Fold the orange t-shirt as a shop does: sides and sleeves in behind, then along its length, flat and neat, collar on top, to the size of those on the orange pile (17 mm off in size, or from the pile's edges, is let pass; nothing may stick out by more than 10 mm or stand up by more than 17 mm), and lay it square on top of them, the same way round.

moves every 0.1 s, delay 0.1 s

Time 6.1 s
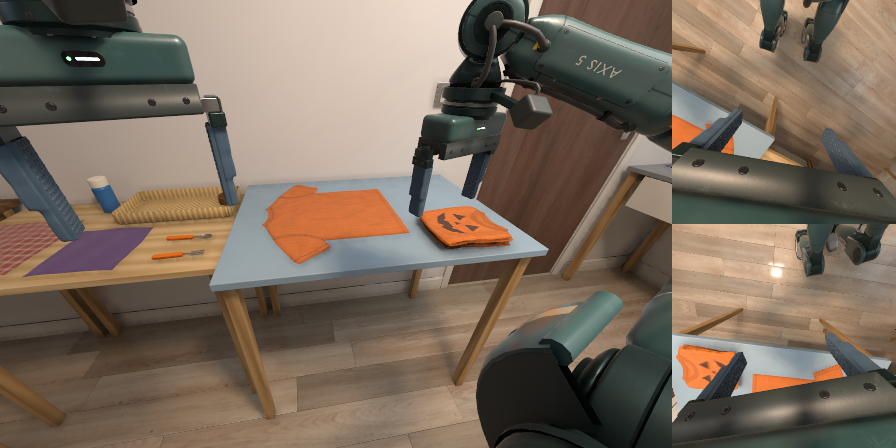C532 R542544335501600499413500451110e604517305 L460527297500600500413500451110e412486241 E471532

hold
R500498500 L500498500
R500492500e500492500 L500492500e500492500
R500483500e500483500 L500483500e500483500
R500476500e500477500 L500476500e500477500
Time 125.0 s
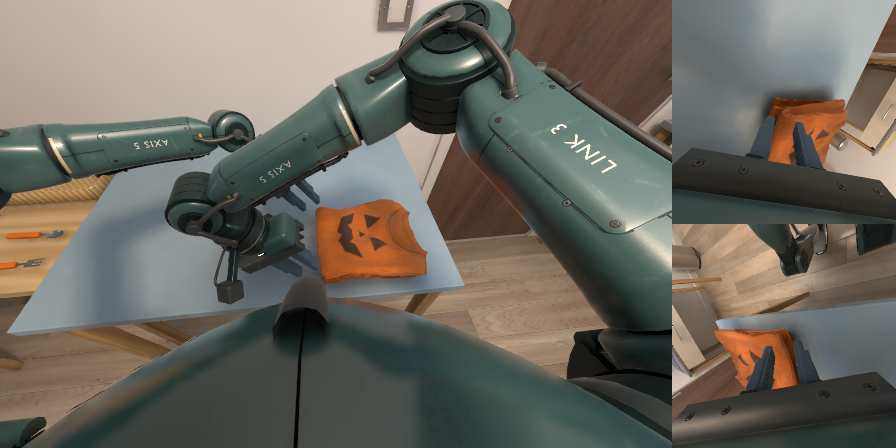C552 R487600302551586505415552491027e527522312 L485600344551586506585448510027e400539295 E494552

R511496493499500510500 L506496511499500510500
R513496492499500512500 L507496513499500511500
R513496492499500513500 L507497514499500513500
R514498491498500513500 L508498515499500514500
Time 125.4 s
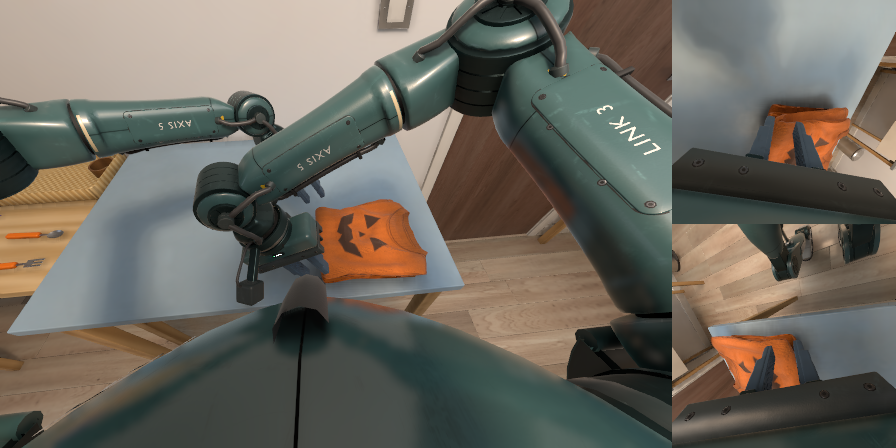C552 R492599299539592504408539490027e538519315 L488598348539592504591461510027e409535300 E494552

R514499491498500514500 L507499515499500514500
R514500491498500514500 L507501515499500513500
R514501491499500513500 L507501514499500513500
R513503491499500512500 L507502513499500512500
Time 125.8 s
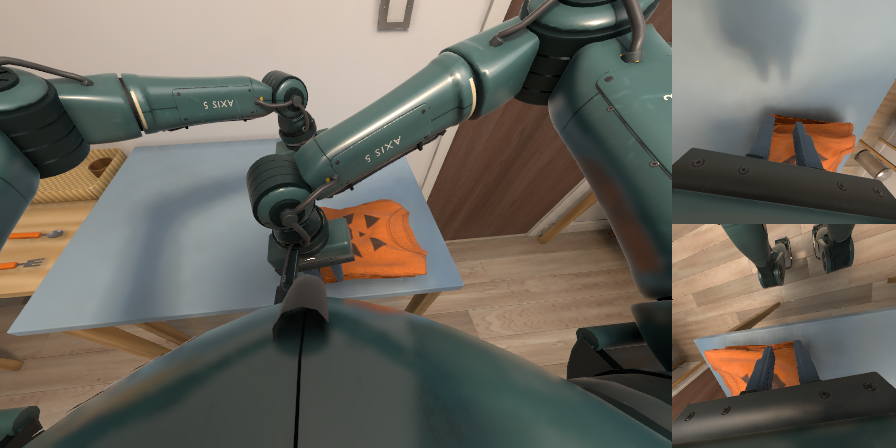C552 R498598295520598502403520489027e554518317 L491598354520598502597480511027e423531305 E494552

R512504492498500511500 L507503512499500511500
R510504494498500509500 L505504511499500509500
R508503496499500507500 L504504509500500508500
R504502497500500504500 L502502505
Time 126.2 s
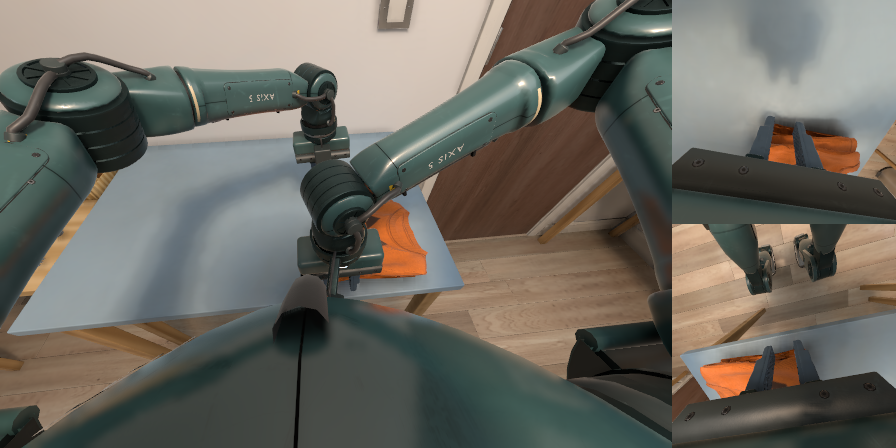C552 R503600292502600500401502489027e570520316 L494599360503600500599497511027e441531307 E494552

hold
R500500500 L499500500500500500500
hold
hold
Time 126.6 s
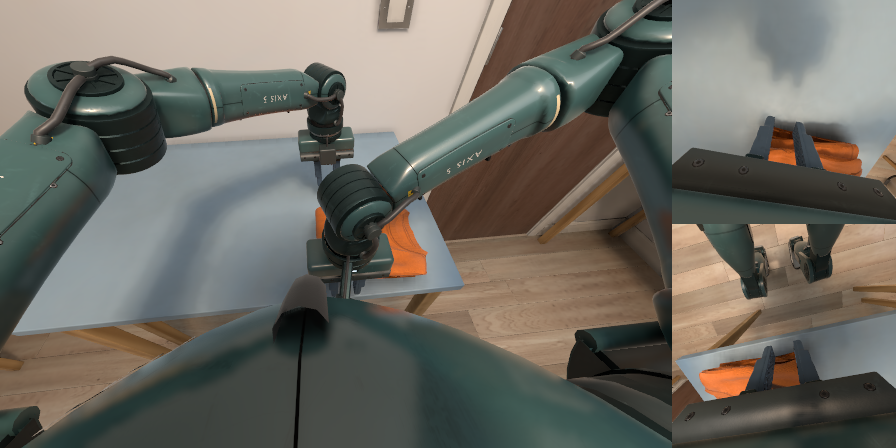C552 R504600291500600500401500489027e571520316 L494600360500600500599500511027e442532307 E494552

B500496500
B500490500
B500483500
B501476500
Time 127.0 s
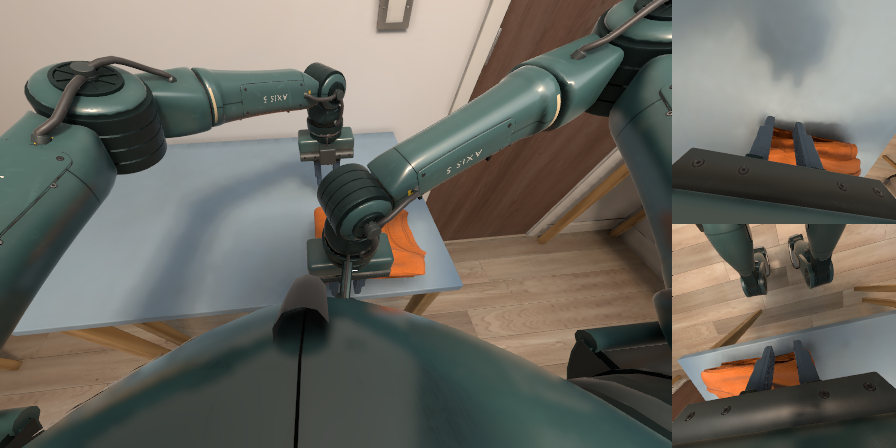C552 R504600291500600500401500489027e572520316 L494600360500600500599500511027e444532307 E494552

B501471500
B500467500
B500466500
B500465499
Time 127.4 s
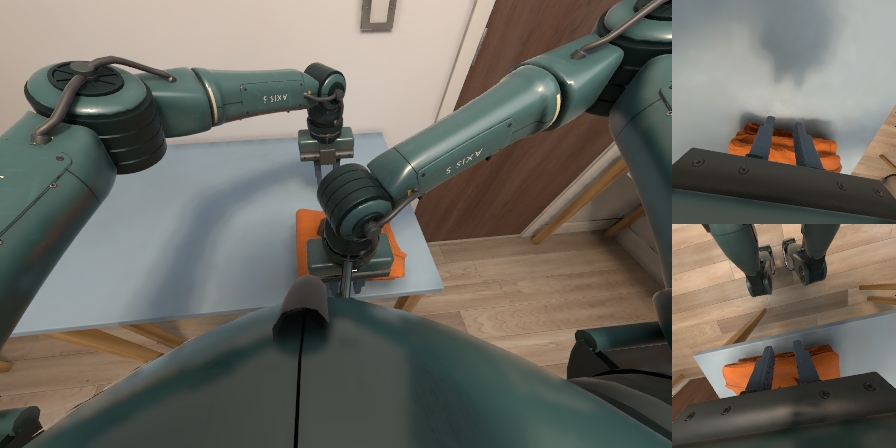C552 R504600291500600500401500489027e571520316 L494600360500600500599500511027e442532307 E494552

B500468499
B500471500
B501476500
B501482500
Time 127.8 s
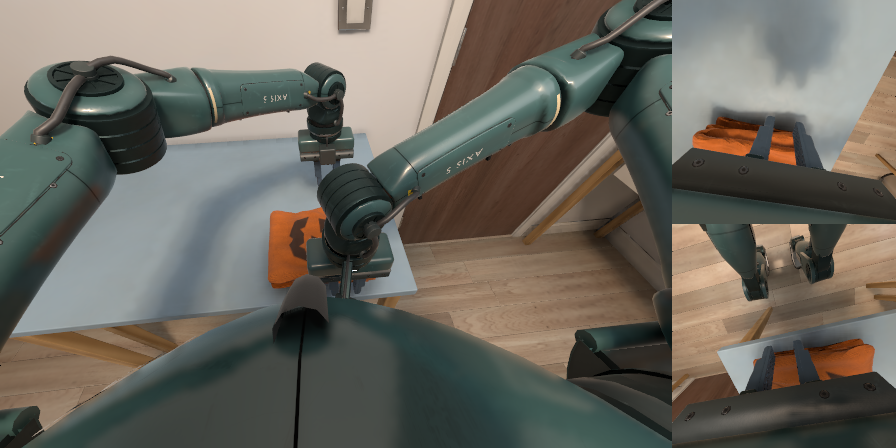C552 R504600291500600500401500489027e570520316 L494600360500600500599500511027e442532307 E494552

B500489500
hold
hold
hold
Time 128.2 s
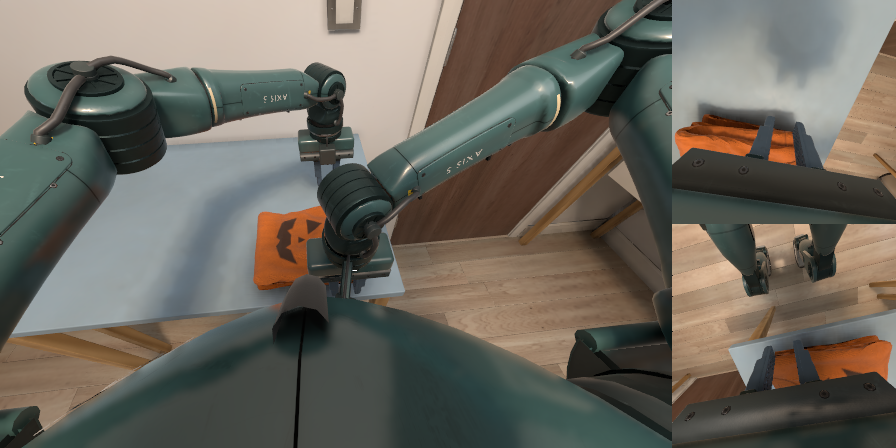C552 R504600291500600500401500489027e570520316 L494600360500600500599500511027e442532307 E494552

hold
hold
R500502500 L501504499
R500505501 L501509499
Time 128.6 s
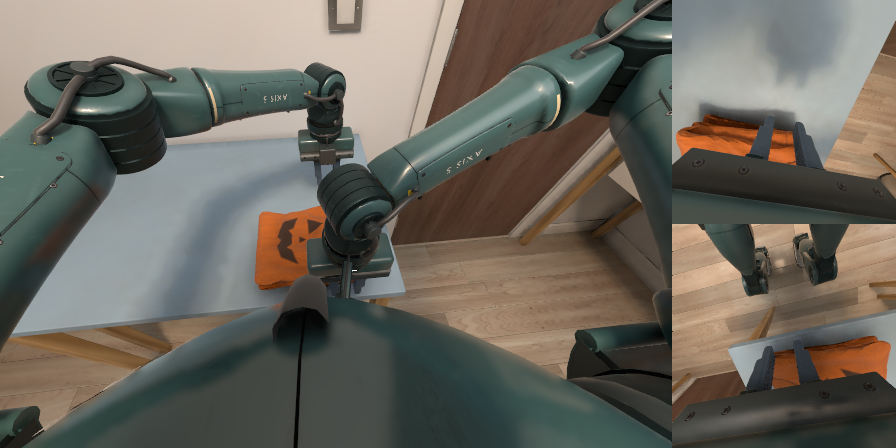C552 R504600291500600500401500489027e571520316 L494600360500600500599500511027e442532307 E494552

R500509501 L501516498
R500511501 L501520497
R500513502 L500522496
R500515502 L500523497
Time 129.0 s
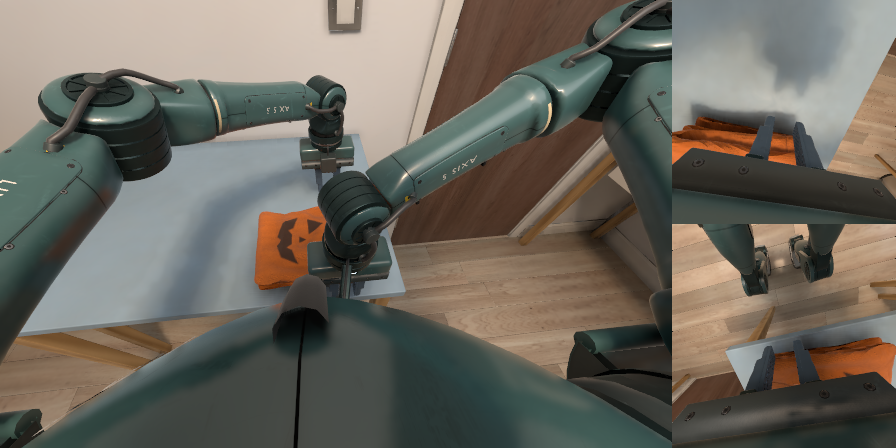C552 R504604292500600500401500489027e570523317 L495607359500600500599500511027e443536307 E494552

R499514503 L500521496
R499512503 L501518495
R500508504 L501512495
R500505504 L501507495
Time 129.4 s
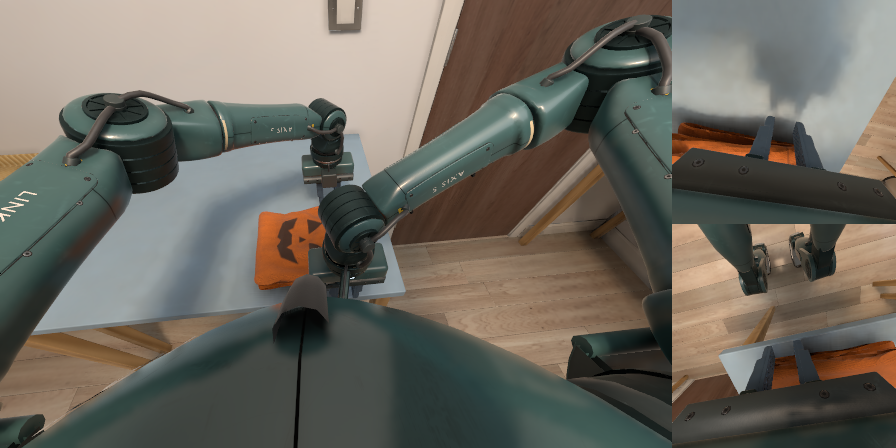C552 R503609293500600500401500489027e569526317 L495615358500600500599500511027e443539307 E494552

R500504504 L501503494
R500503504 L500500493
R500502503 L500498494
R500502503 L500497494
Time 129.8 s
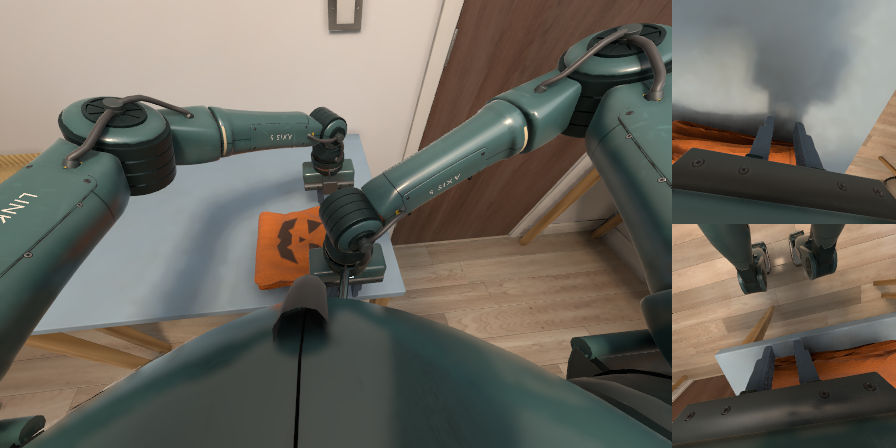C552 R503611295500600500401500489027e569527317 L495616355500600500599500511027e441539307 E494552

R499503503 L501497494
R499503504 L501497494
R499503504 L501497495499500500500
R500503504 L500496495
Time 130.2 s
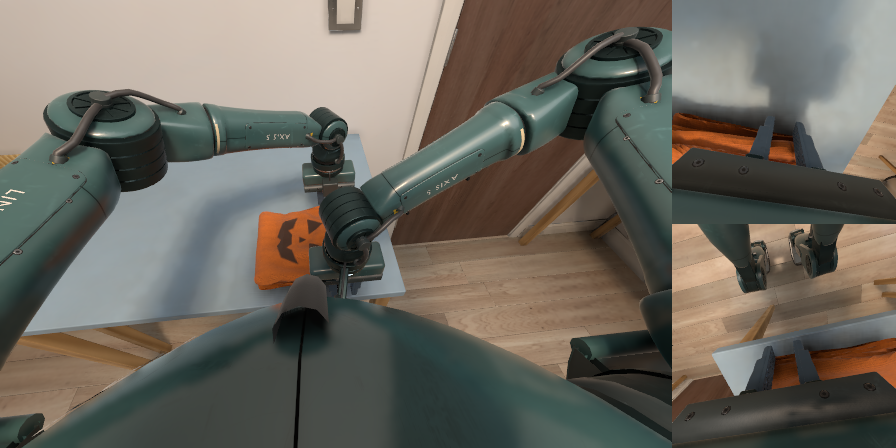C552 R503612296500600500401500489027e569528317 L495615353500600500599500511027e439537307 E494552

R500503503 L500496496
R500503502 L501496496
R500502502 L501497497
R500502501 L500498498
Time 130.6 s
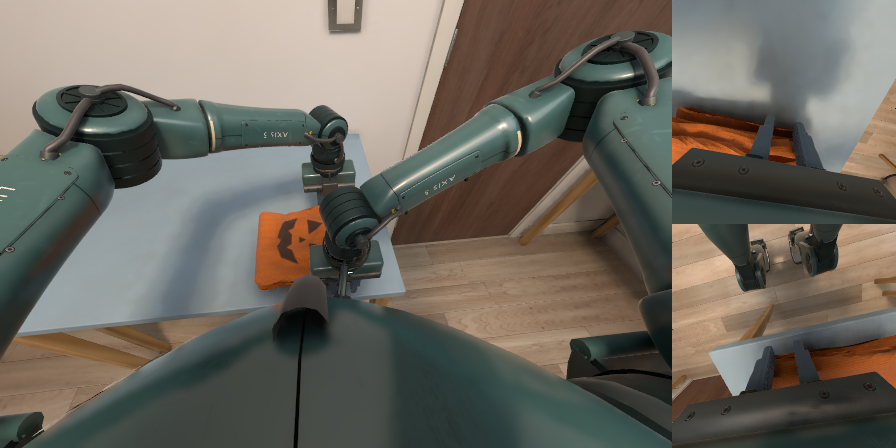C552 R503613297500600500401500489027e570529317 L496613351500600500599500511027e438536307 E494552

L500499499
hold
hold
R499499502 L500499499
R499498503 L500498498
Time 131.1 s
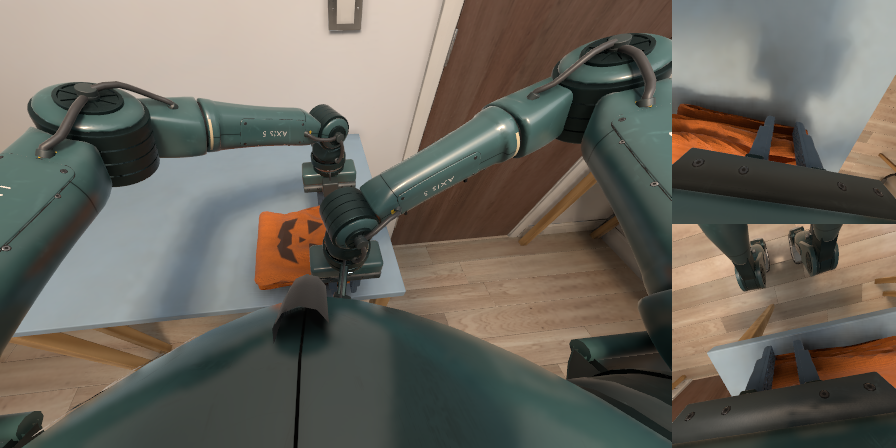C552 R503614298500600500401500489027e570529318 L495613351500600500599500511027e438536307 E494552

L500498497
R500498501 L500498497
hold
hold
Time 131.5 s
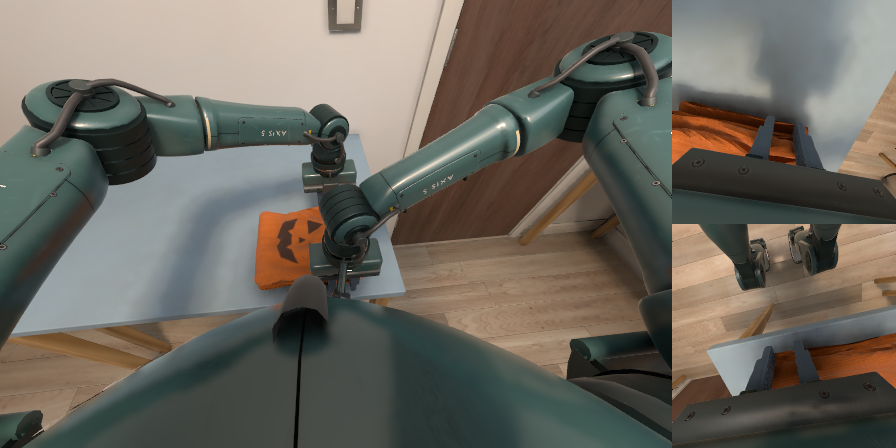C552 R503613298500600500401500489027e570529317 L496612350500600500599500511027e437535307 E494552

R500500498 L500501503
R500500496 L499501505
R500500494 L499501507
R501499493 L499500509501501500500
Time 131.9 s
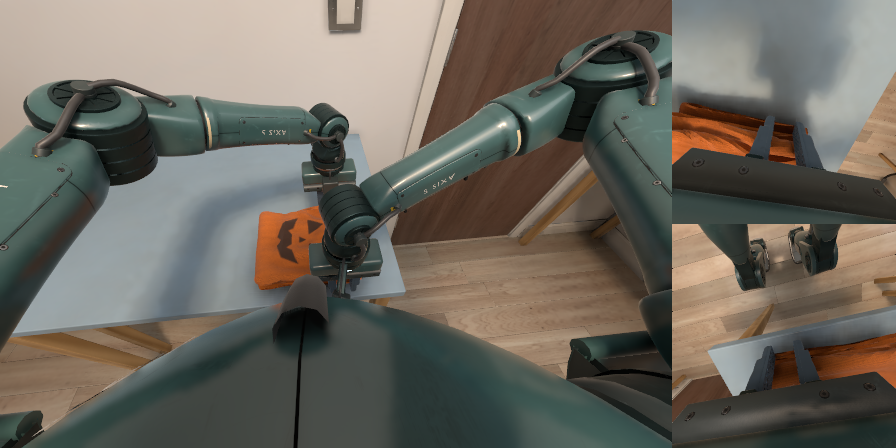C552 R503613297500600500401500489027e569529317 L495612351500600500599500511027e438536307 E494552

R501497492 L500497510
R501494493 L499494510
R498490493 L497490509
R496485493 L496485508
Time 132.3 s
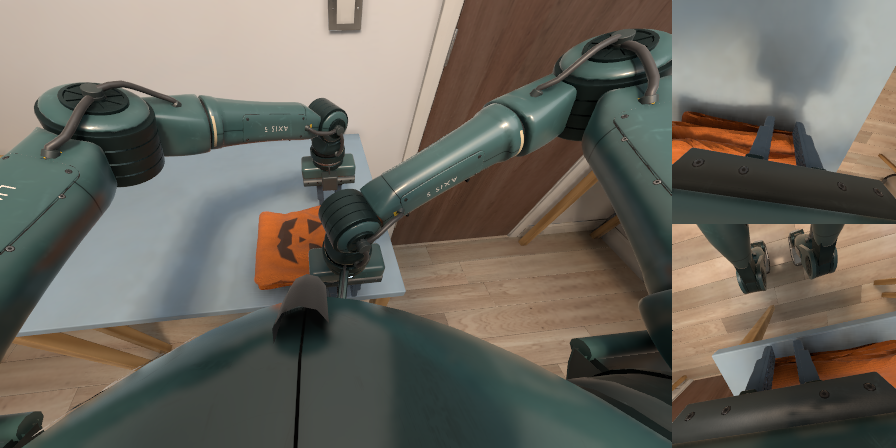C552 R503611294500600500401500489027e569527317 L495611355500600500599500510027e440536307 E494552

R495481495 L495480504
R495478499 L496478499
R494478504e497483497 L496478493
R493479509e498484497 L497479488
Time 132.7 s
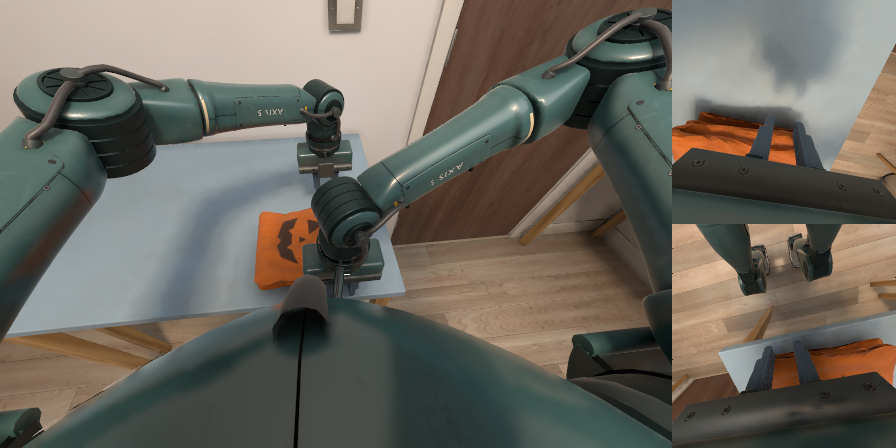C552 R501603293500600500401500489027e568522317 L493602356500600501599500510027e437531307 E494552

R492482515e500490498 L497483482
R493487519 L499488477
R493493523 L499493474
R492496523 L498496474
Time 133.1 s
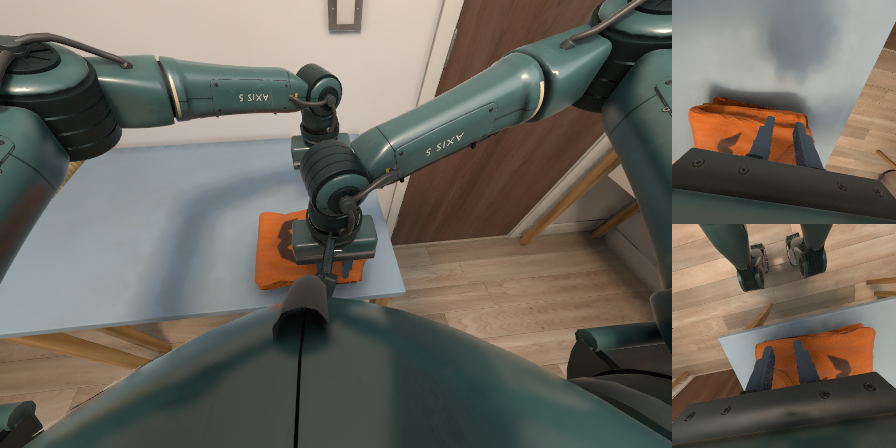C552 R498597298500600500401500489027e568519316 L492596349500600501599500510027e432526306 E494552

R492499519 L498499478
R493501514 L497501483
R494502509 L497501490
R495501505 L497501494
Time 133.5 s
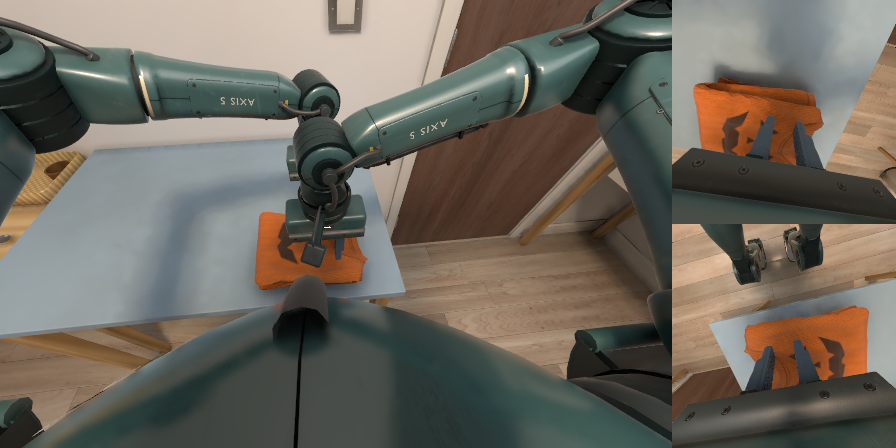C552 R495596306500600500401500489027e567520317 L491596340500600501599500510027e427523305 E494552

R497501502
L499501499
hold
hold
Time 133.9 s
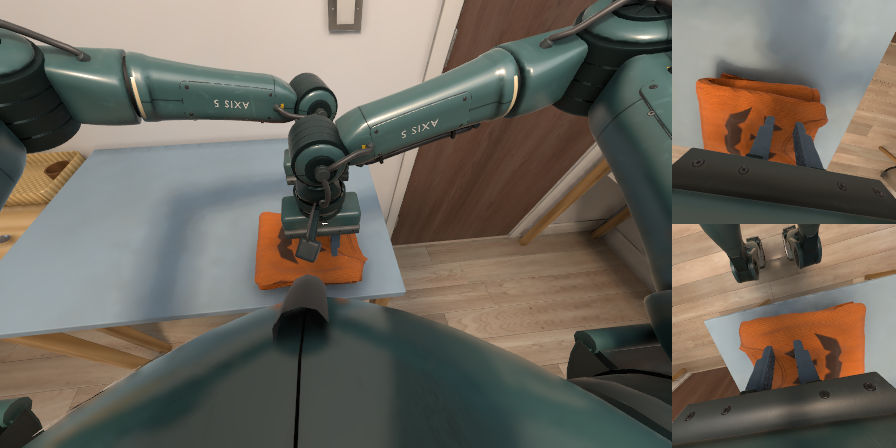C552 R494596308500600500401500489027e566521317 L491596338500600501599500510027e426523304 E494552

L499500500499499500500
L498500500 B500500498
L496500499500499500500 B501500495
L494500498500499500500 B502501492
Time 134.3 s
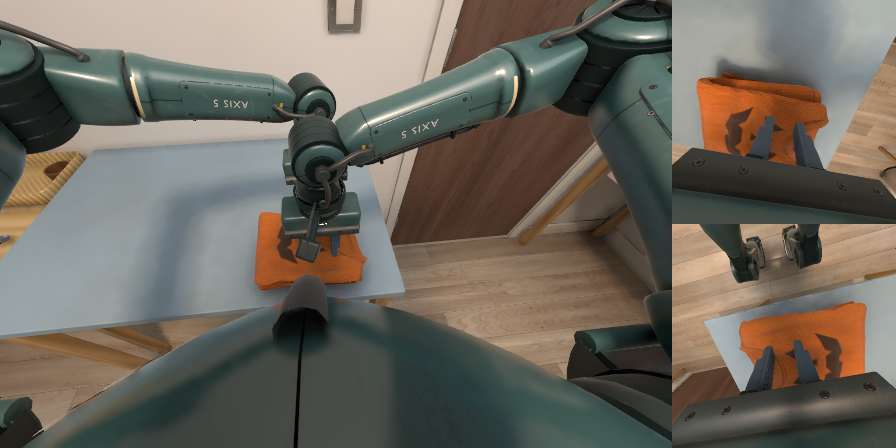C552 R494596307500600500401500489027e566521317 L490596338500600500599500511027e425523304 E494552

L492500497500498500500 B502501490
L490500497500497500500 B502500488
L489500496500497501500 B502500486
L488500495500497501500 B503500484
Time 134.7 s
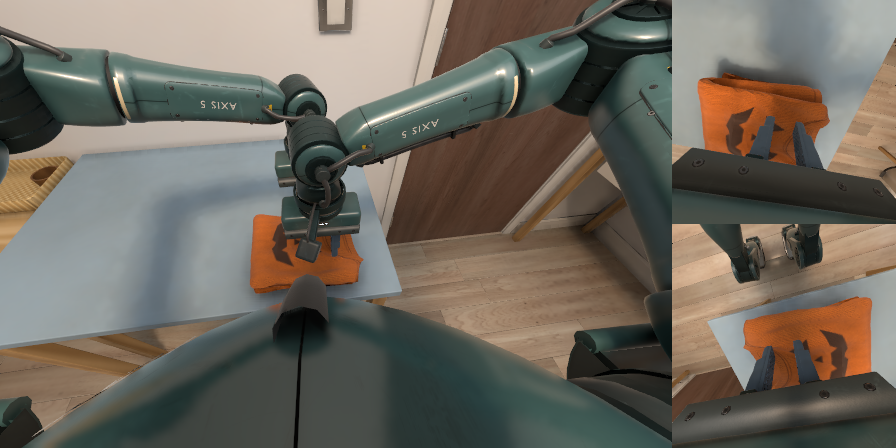C552 R494596308500600500401500489027e566521317 L486596337500600500599500515027e421523303 E494552

L486500494500496500500 B503500482
L485499494500496500500 B504500480
L485500494500496500500 B504501479
L484500493500496500500 B504501478
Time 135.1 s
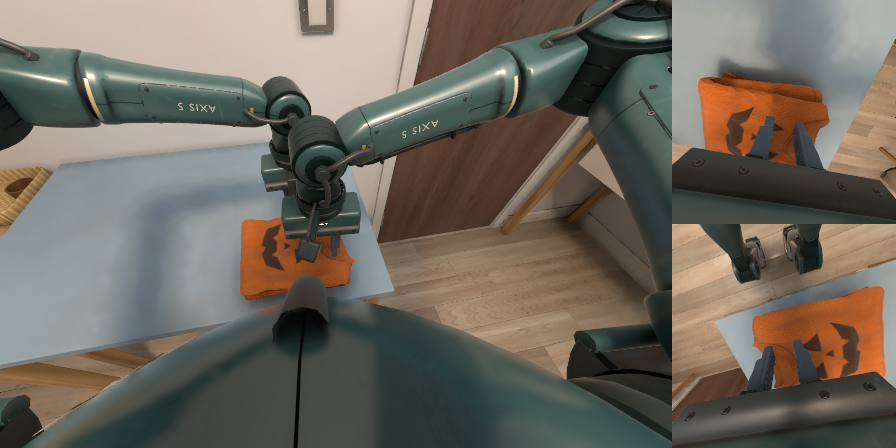C552 R494596308500600500401500489027e566521317 L480596334500600501598500520027e415522301 E494552

L482500492500495500500 B504500477
L482500491500495500500e483494491 B505500476
R500500500 L483500491499495500500 B505500475
L483500491499495500500 B504501475
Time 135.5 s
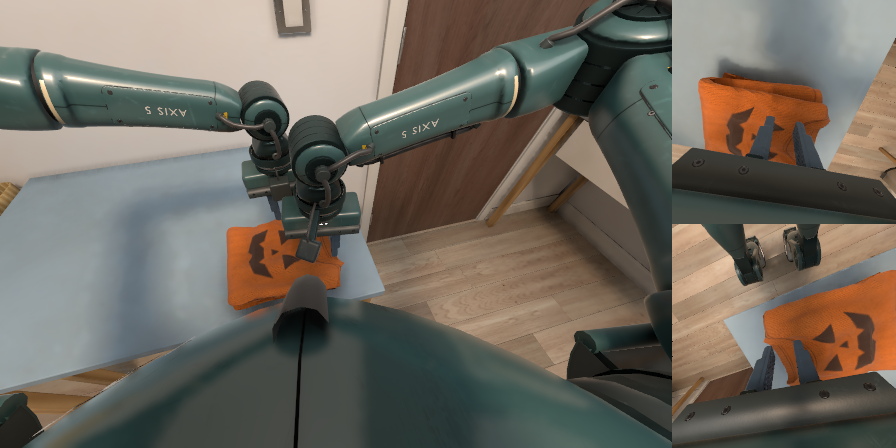C552 R494596307500600500401500489027e566521317 L472596331500600501596500527027e408520298 E494552

L482500491500495500500 B504501476
L483500490500495500500 B504501477
L484500490500495500500 B505500477
L485500491500496500500 B504500477
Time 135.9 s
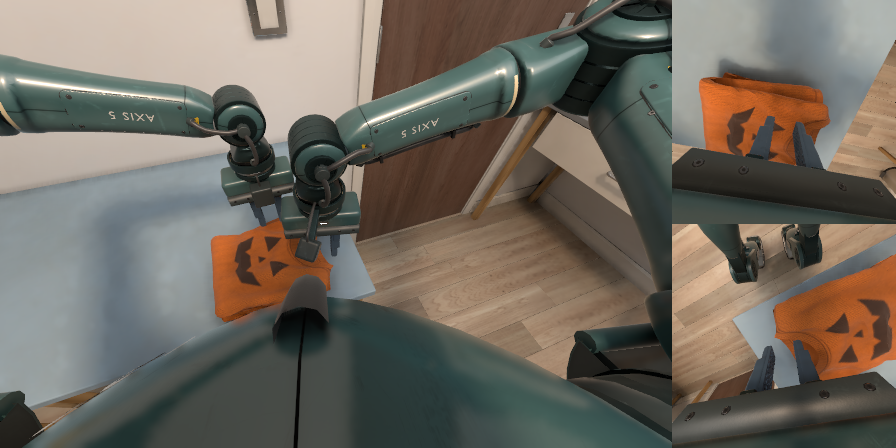C552 R494596307500600500401500489027e566521317 L465596327500600500594500534027e401519293 E494552

L486500491500496500500 B504500479
L487500491499496500500 B503500480
L488500492499496500500 B503500482
L489500493500497501500 B503501484
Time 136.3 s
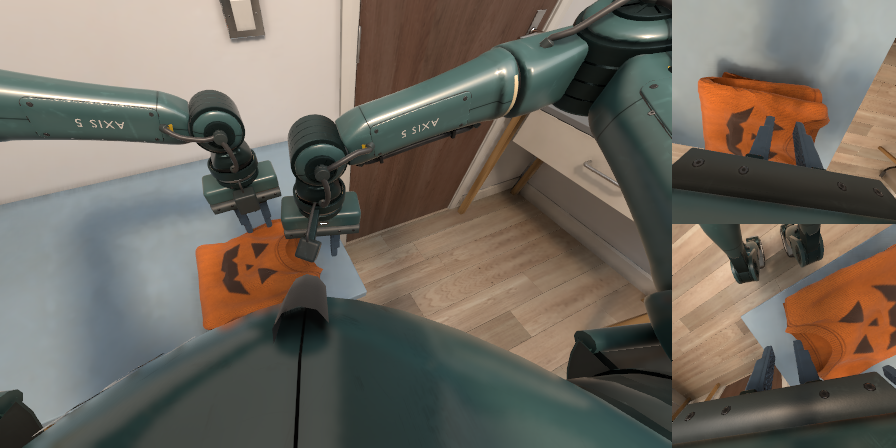C552 R494596307500600500401500489027e566521317 L460596323500600500592500540027e396519290 E494552

L491500493500497501500 B503501486
L492500494500498500500 B502500488
L494500495500498500500 B502500490
L496500497 B502500493
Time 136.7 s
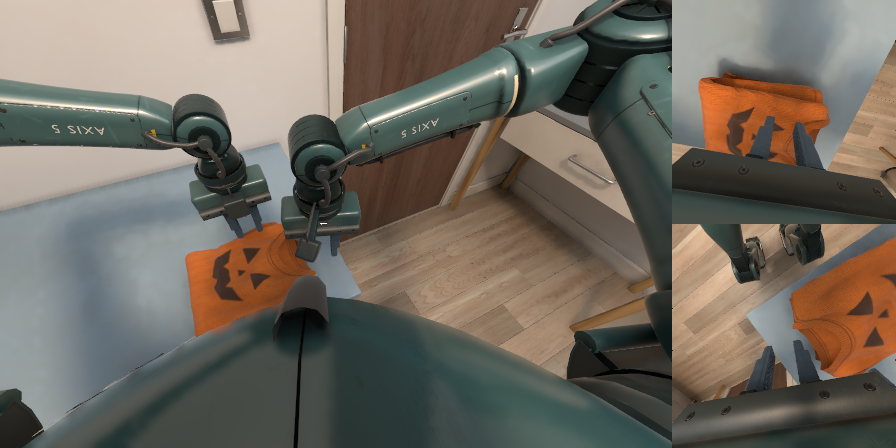C552 R494596307500600500401500489027e566521317 L456596321500600500590500543027e393519287 E494552

L497500498500499500500 B501500495
L498500499
hold
hold
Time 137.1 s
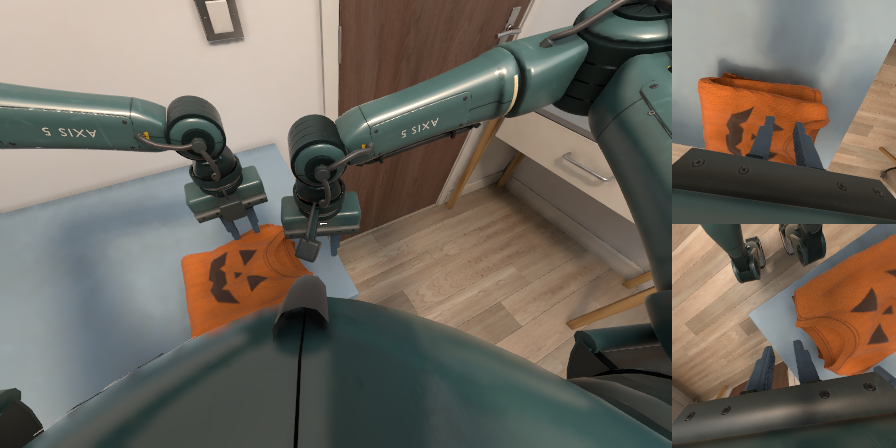C552 R494596308500600500401500489027e566521317 L455596320500600500590500544027e392519287 E494552

hold
R500501501499500503500 L499500502498499499500
R500502502499499506500 L499500504497498497500
R500503503499499509500 L499500506495497496500
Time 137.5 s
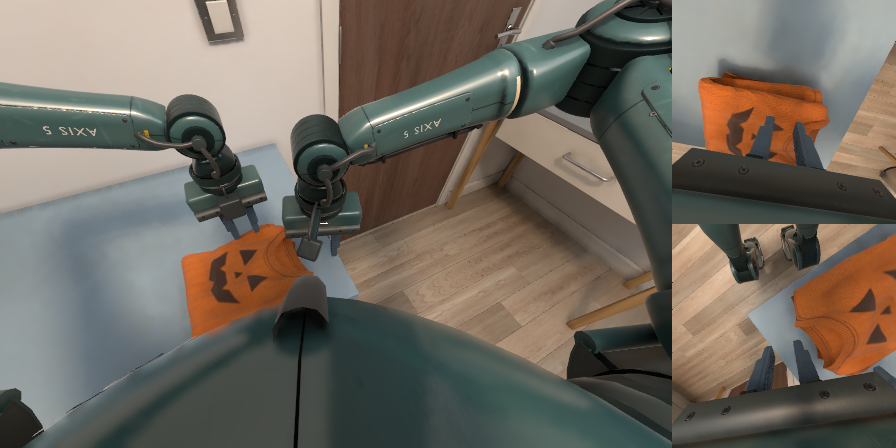C552 R494596308497600499401497489027e567521317 L455596321501600499590500544027e392519287 E494552

R500503504498499510500 L498500506494497496500
R500503504498499511500 L498500506494497495500
R500504504498499512500 L498500507494496495500
R499504504498499513500 L498500508493496495500
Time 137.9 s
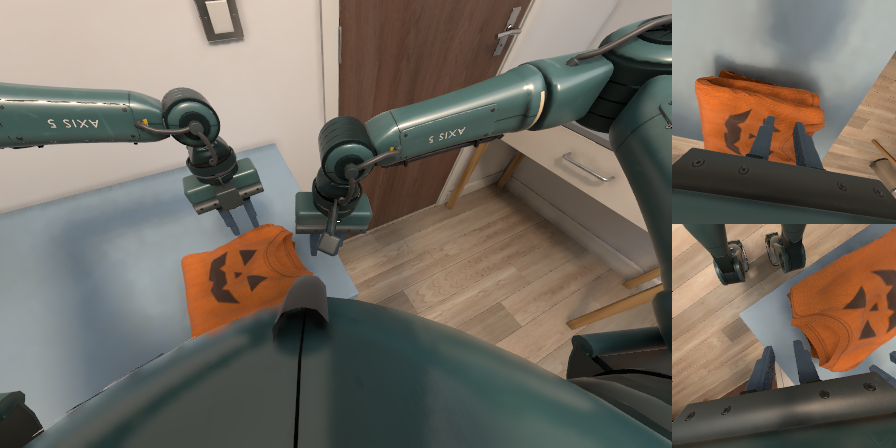C552 R494598309482598497402482488027e575525316 L455595323508599491587498548027e391521286 E494552

R499505505498498514500 L498501508492496494500
R499505505498498514500 L497501508492496494500
R500505505497498515500 L497502508492495494500
R499505504497498516500 L498502508492495494500
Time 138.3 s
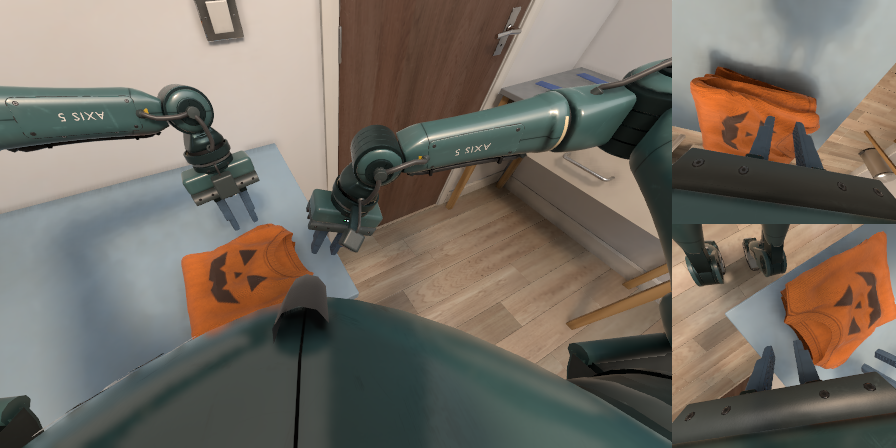C552 R493600311461592492409460486027e588534312 L453596327518596479583496555027e391526287 E494552

R499505505497499516500 L498503509491495493500
R499505504497499516500 L498503509491495493500
R499506505497498516500 L498503508491495493500
R499506505497498517500 L499503508491495493500
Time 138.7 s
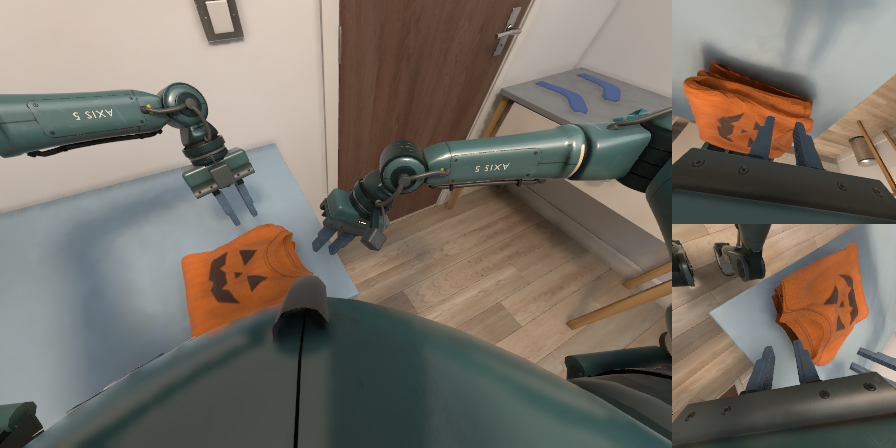C552 R492602313440579487422439487027e598543307 L453597330530590468579496561027e392531289 E494552

R499506504497498517500 L498504508491495493500
R499506504497499516500 L498505508491495493500
R498506504498499515500 L499505507492495494500
R499506504498498515500 L499506507492495494500
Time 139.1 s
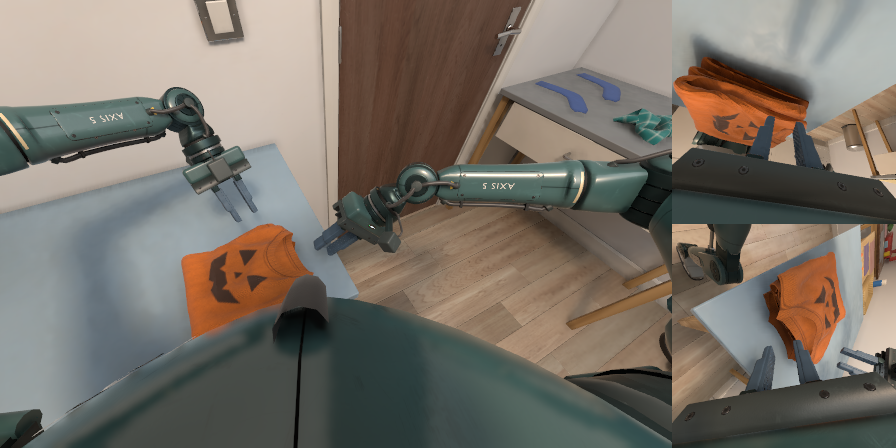C552 R492604315424562483439422489027e603554301 L452599334541582460574496568027e395536291 E494552

R499505503498498514500 L499506506492496494500
R499505503498499513500 L499505506493496494500
R499505503498499513500 L499505505494496495500
R499505503498499512500 L499505505494496496500
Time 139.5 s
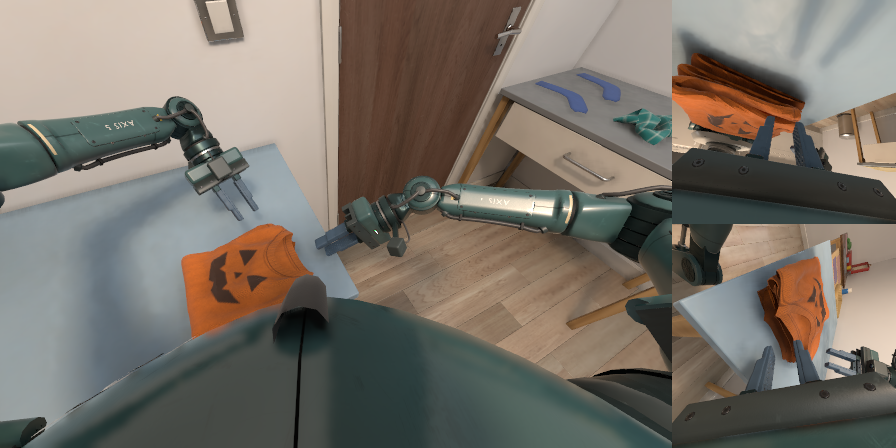C552 R491606316415548480453412490027e604562296 L451601336549574455570498572027e397540293 E494552

R499504502498499510500e497526487 L500505504494497496500
R498503501499498509500e494530485 L499504504495497496500
R499504501499499507500e493530484 L499504503496498497500
R500503501499500504500e495519489 L500502502498499498500
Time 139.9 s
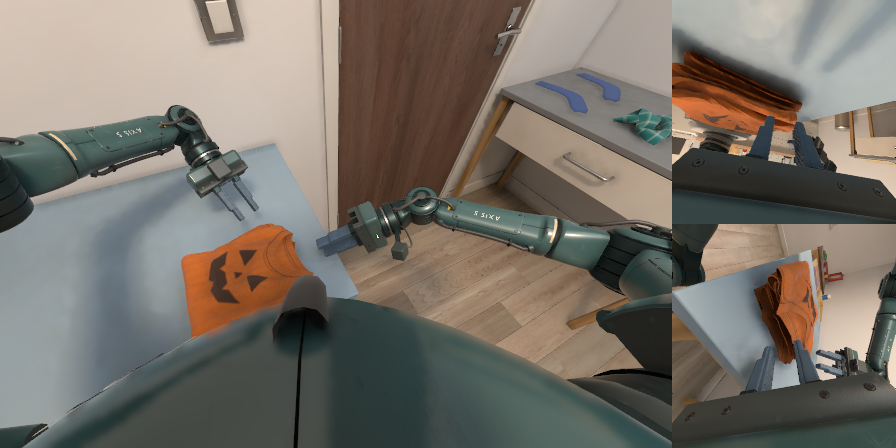C552 R491607317409534477467406492027e603573291 L451603338556567451566499575027e400544295 E494552

hold
L500500500
hold
hold
hold
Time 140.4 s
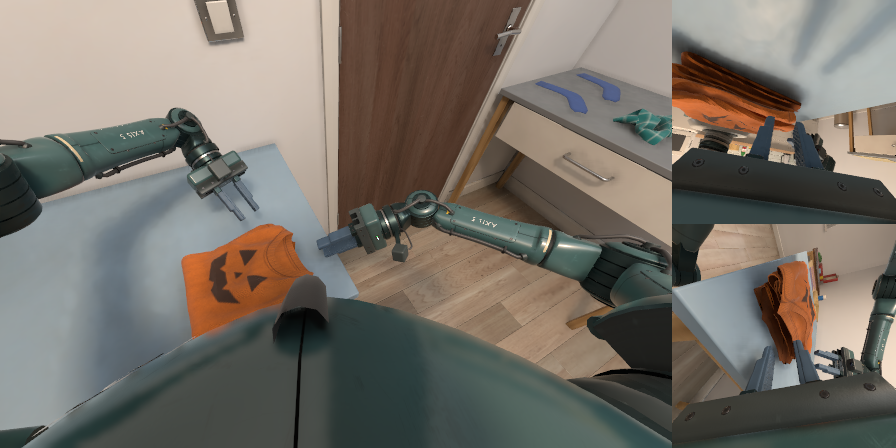C552 R491608318408532477469405492027e602578288 L451603338557566451566500575027e401546295 E494552

R497499504500499500505
R494499508500498500500
R491498512500497500500
R489498513500496500500e482506511
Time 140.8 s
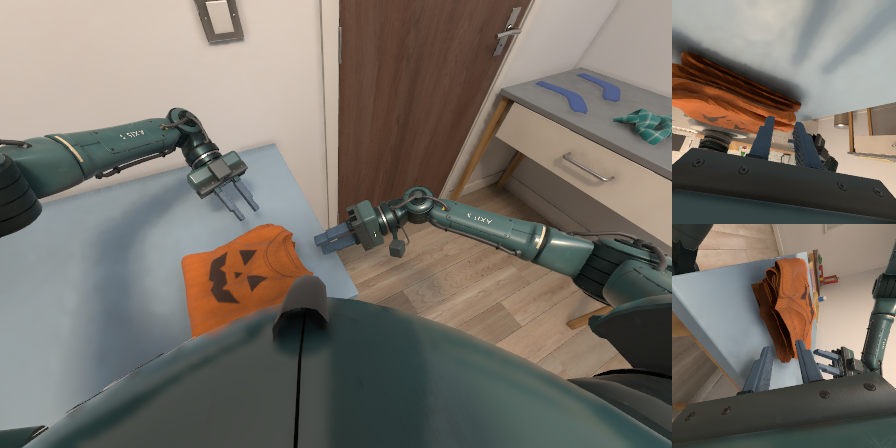C552 R489608320409532475469405492032e600578289 L451603338557566451566500575027e401546295 E494552

R488497515500496500500e479507511
R487498516500496500500e477508510
R487497517500496500500e475507511
R487498517500496500500e474508510
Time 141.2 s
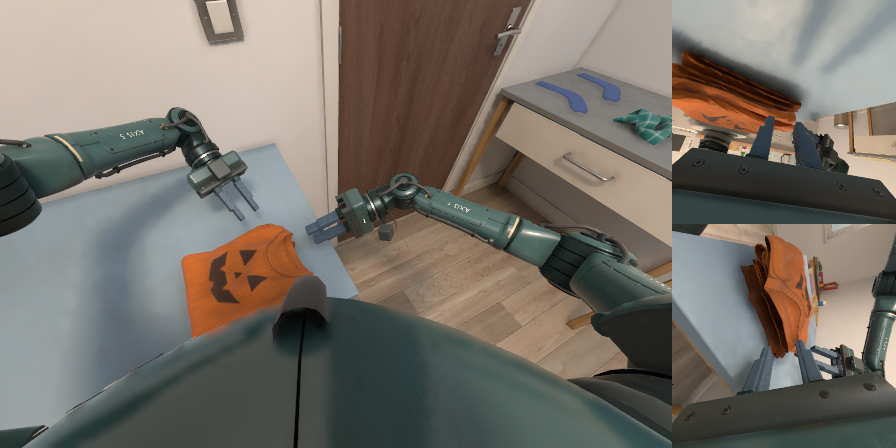C552 R484607327411532469470405490032e589582295 L451603338557566451566500575027e401545295 E494552

R488497516500496500500e474508508
R489498514500497500500e474508506
R490498512500497500500e476507504
R492499510500498500500e479506503
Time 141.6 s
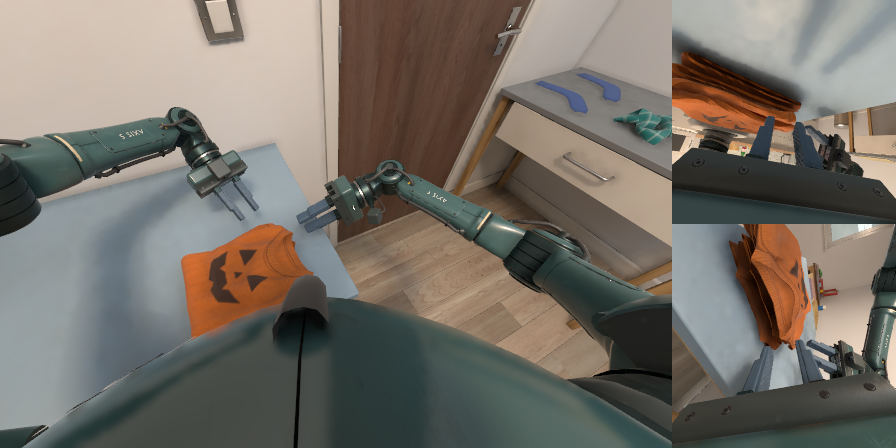C552 R479605333412531464471405488032e578585298 L451603338557566451566500575027e401545295 E494552

R496499506e487504501
hold
R500500500500500500500
hold
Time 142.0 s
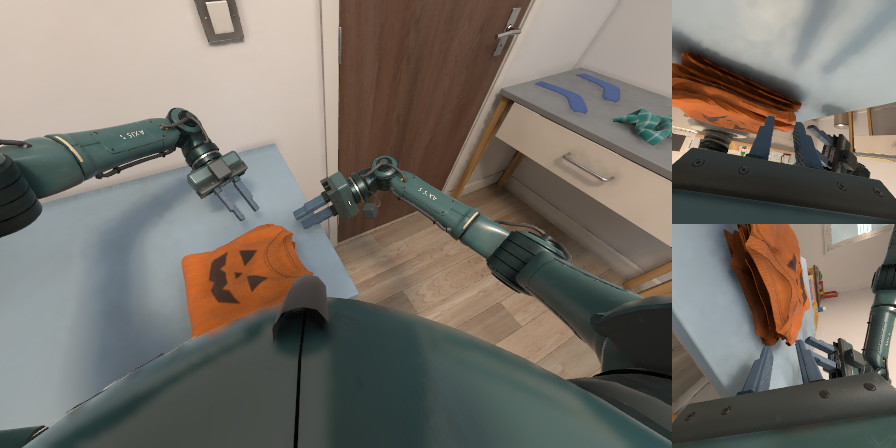C552 R478605335413531463471405488032e575586298 L451603338557566451566500575027e401546295 E494552

R499500500
R497500500500501501500
R495499499
R494499499500501501500
R495499498500501501500
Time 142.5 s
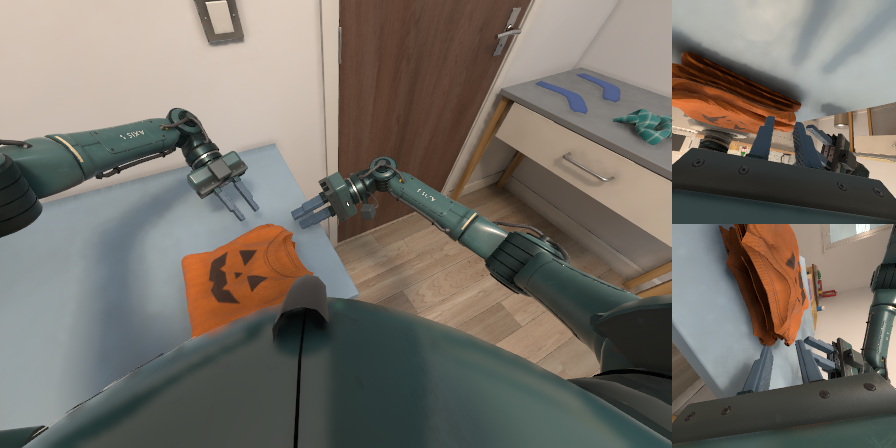C552 R476605334412530464472405488032e574586298 L451603338557566451566500575027e401546295 E494552

R495499498
R495499498
R494499498
R495499497
